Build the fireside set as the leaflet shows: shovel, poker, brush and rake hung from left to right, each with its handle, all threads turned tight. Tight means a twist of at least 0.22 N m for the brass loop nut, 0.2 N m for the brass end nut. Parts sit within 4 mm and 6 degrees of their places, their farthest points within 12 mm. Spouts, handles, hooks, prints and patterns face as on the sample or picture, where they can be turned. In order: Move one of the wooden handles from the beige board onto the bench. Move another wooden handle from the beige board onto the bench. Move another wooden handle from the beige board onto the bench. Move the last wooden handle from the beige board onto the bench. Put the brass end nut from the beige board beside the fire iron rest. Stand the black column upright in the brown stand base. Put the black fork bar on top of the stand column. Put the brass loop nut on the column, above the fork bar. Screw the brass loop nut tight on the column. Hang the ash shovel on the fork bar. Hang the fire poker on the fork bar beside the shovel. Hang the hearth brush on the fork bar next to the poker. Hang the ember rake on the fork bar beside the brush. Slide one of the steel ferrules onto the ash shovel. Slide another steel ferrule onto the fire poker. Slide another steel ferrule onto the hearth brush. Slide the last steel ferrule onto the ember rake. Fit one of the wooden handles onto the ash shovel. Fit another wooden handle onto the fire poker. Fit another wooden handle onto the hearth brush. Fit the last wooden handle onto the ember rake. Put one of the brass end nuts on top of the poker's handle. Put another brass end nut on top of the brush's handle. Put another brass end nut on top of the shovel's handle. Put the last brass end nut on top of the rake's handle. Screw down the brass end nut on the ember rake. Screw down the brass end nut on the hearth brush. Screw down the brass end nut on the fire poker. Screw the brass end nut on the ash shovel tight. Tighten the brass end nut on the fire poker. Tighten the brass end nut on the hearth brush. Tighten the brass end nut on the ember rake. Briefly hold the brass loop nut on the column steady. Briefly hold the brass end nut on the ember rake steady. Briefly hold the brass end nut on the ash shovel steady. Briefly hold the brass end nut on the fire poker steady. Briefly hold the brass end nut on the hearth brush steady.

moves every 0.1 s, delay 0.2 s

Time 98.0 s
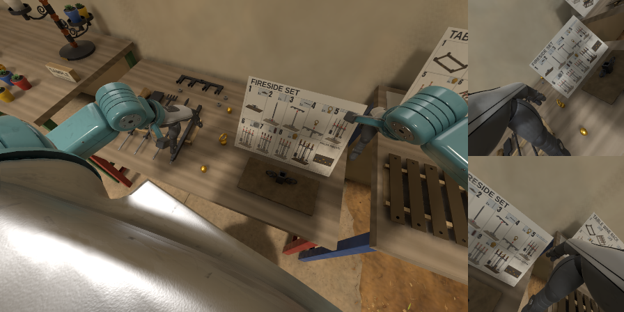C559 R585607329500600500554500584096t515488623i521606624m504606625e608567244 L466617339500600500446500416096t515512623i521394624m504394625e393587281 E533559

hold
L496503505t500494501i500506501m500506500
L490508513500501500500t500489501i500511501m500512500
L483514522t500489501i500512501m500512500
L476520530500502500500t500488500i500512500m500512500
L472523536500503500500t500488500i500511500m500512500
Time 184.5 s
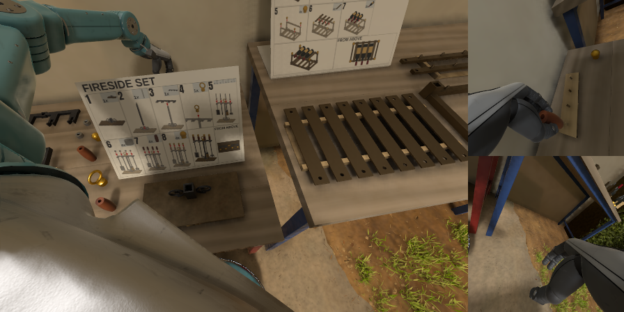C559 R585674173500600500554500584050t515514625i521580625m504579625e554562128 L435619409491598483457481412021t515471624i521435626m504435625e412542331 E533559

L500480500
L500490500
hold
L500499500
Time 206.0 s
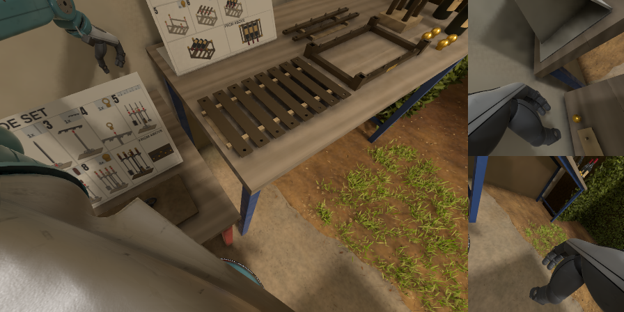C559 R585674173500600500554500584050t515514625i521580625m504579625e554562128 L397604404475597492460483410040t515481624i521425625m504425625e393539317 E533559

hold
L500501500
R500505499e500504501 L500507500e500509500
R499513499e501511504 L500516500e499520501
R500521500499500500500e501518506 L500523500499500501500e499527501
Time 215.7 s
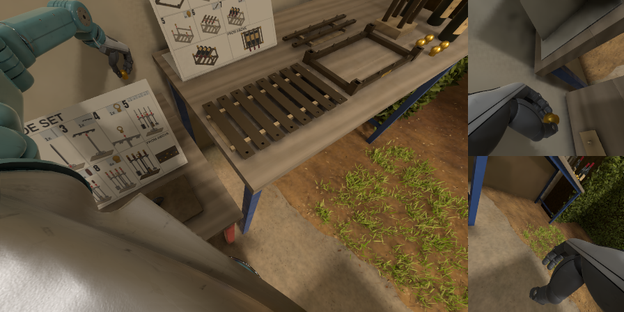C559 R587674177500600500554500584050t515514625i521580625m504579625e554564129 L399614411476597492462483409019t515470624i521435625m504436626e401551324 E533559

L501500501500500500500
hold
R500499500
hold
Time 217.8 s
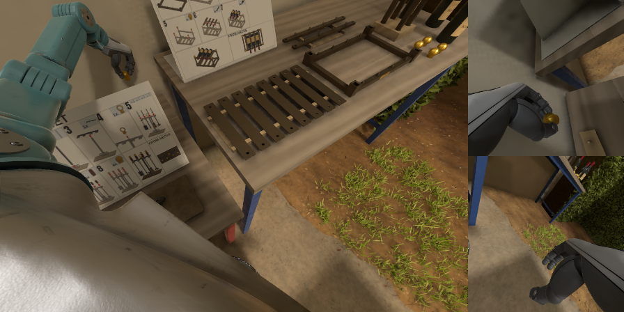C559 R588675177500600500554501584050t515514625i521580625m504579625e555564130 L399616411476597492462483409019t515470624i521435625m504436626e408565324 E533559

L521459491500491500500
L523454490499489500500
L524452490499489500500
L524454490500489500500
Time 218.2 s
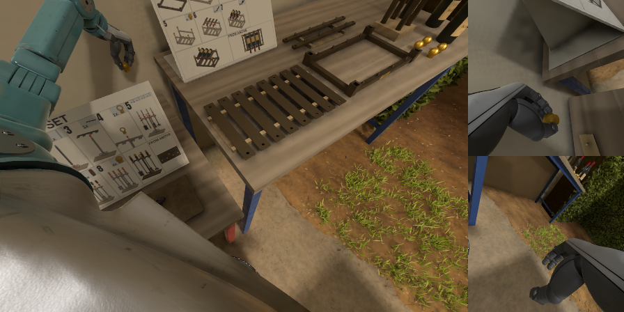C559 R588675177500600500554501584050t515514625i521580625m504579625e555564129 L406603409476597490471483406019t515470624i521435625m504436626e404563321 E533559

L522457491500490500500
L517467493499492500500
L512477495499495500500
L506489497
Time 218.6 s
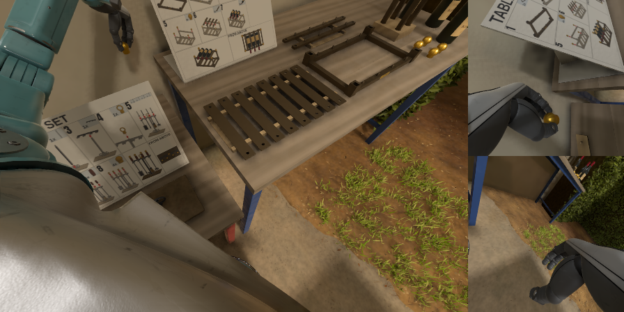C559 R588675177500600500554501584050t515514625i521580625m504579625e555564130 L416584404478596486487483402019t515470624i521435625m504436626e405559324 E533559

hold
L500500500
hold
B499500501
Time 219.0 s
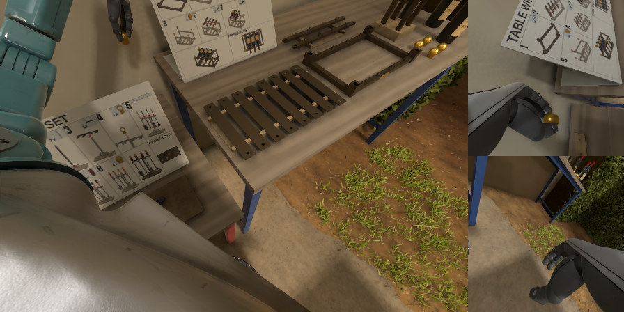C559 R588675177500600500554501584050t515514625i521580625m504579625e555564130 L419578403479596484491482402019t515470624i521435625m504436626e406557326 E533559

B495499507
B488496518
B478493532
B470491544
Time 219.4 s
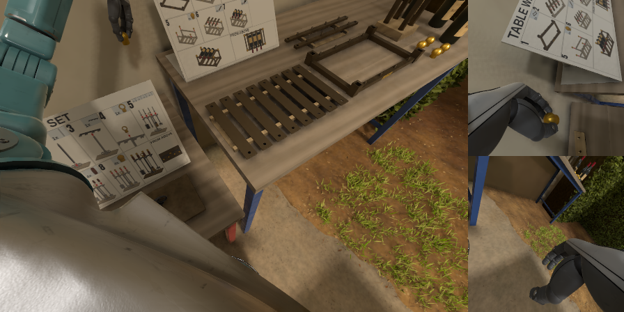C559 R588675177500600499554501584050t515514625i521580625m504579625e554564129 L419578403478596484491482402019t515470624i521435625m504436626e407557326 E533559

B463489554
Lt501488496m501507497 B457486562
B452484569
B450483573
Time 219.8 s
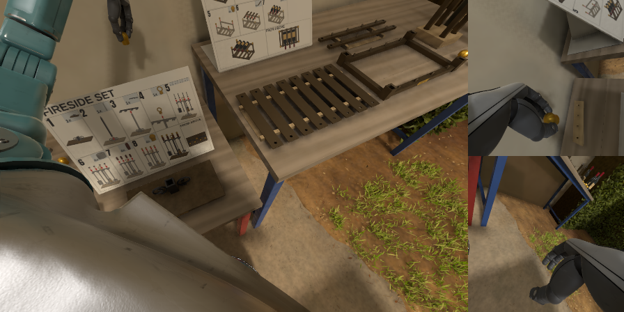C559 R588675177500600499554501584050t515514625i521580625m504579625e553564130 L419578403479596484491482402019t515470624i521435625m504436626e410557330 E533559

B450483575
B450483574
B452484570
B456485564
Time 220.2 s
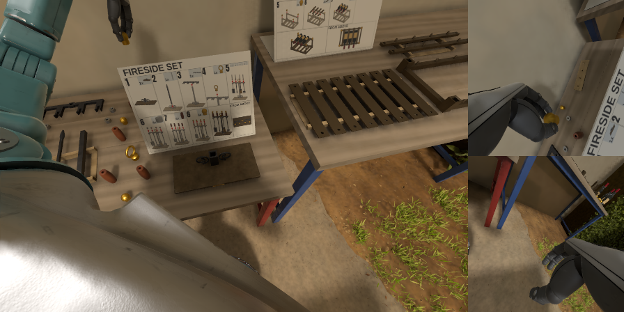C559 R588675177500600499554501584050t515514625i521580625m504579625e553564130 L419578403479596484491482402019t516470624i521435625m504436625e411557331 E533559

B462487556
B469490546
B477493535
B485496523
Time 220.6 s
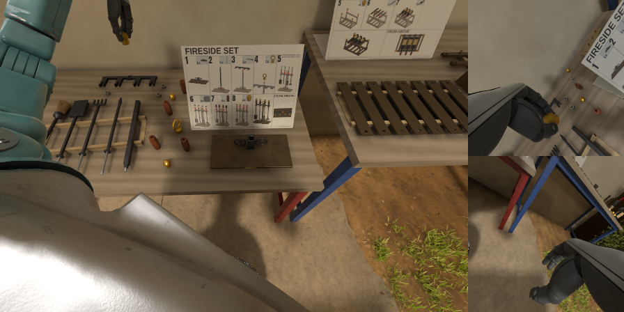C559 R588675177500600500554501584050t515514625i521580625m504579625e554564130 L419578403479596484491482402019t516470624i521435625m504436625e409557329 E533559

B493498510
hold
hold
hold
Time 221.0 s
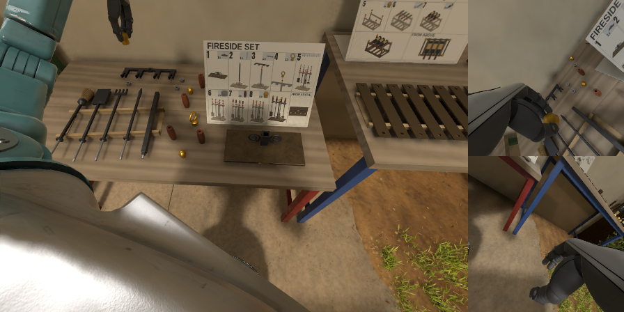C559 R588675177500600500554501584050t515514625i521580625m504579625e555564130 L419578403479596484491482402019t516470624i521435625m504436625e406557326 E533559

hold
hold
hold
L503510498500498500500
L507523496500496500500
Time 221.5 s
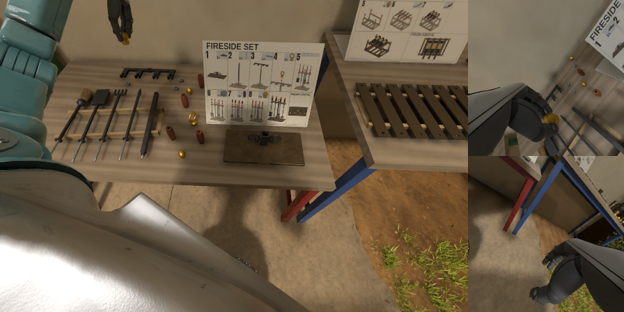C559 R588675177500600500554501584050t515514625i521580625m504579625e555564129 L419578403479596484491482402019t516470624i521435625m504436625e406557326 E533559

L511536494500495500500
L514545493500493500500
L515550492500492500500
L516552492500492500500
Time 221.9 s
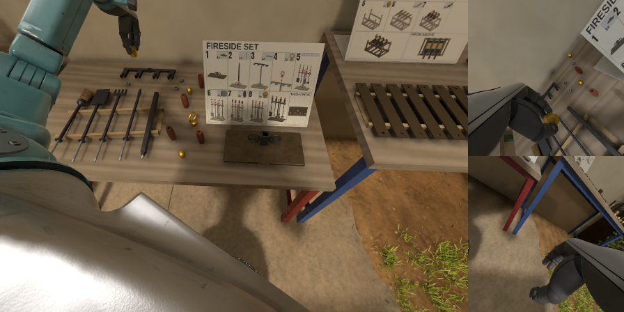C559 R588675177500600500554501584050t515514625i521580625m504579625e555564129 L422589401479596483497482402019t516470624i521435625m504436625e406561324 E533559

L516552492500492500500
L516552492500492500500
L516552491500492500500
L515551491500492500500
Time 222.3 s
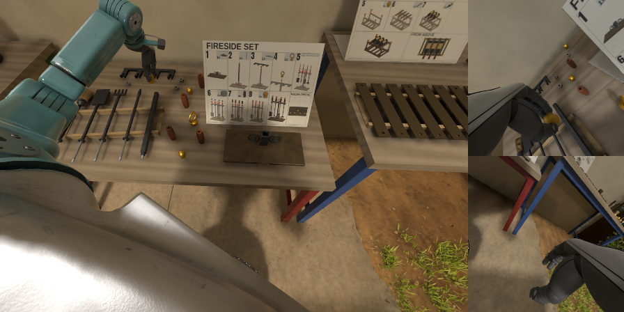C559 R588675177500600500554501584050t515514625i521580625m504579625e555564130 L429611397482596480509481402019t516470624i521435625m504436625e407572320 E533559

L513549493500493500500
L511545495501495500500
L507540496500497500500
L503535498
